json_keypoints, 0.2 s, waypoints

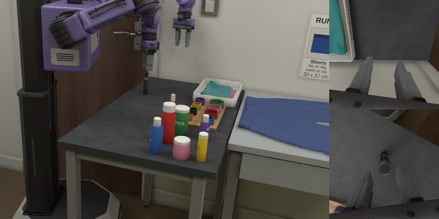R 355 71 129, 0 0 -100, -31 95 0, 42. L 517 245 212, 0 0 -100, -88 47 0, 40. Base. Camera 367 -1539 517, 5 94 -34, 100 -2 7
{"right": {"points": [354.6, 71.8, 249.0, 364.4, 41.9, 129.1, 345.4, 100.9, 128.9]}, "left": {"points": [516.5, 244.7, 332.3, 490.4, 258.6, 212.2, 543.4, 230.5, 212.4]}, "base": [0.0, 0.0, 0.000]}

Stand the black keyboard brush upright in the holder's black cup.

{"right": {"points": [350.8, 73.3, 208.9, 360.6, 43.8, 88.9, 341.3, 102.7, 88.9]}, "left": {"points": [515.8, 244.6, 331.6, 491.5, 258.4, 211.1, 544.6, 230.4, 212.1]}}
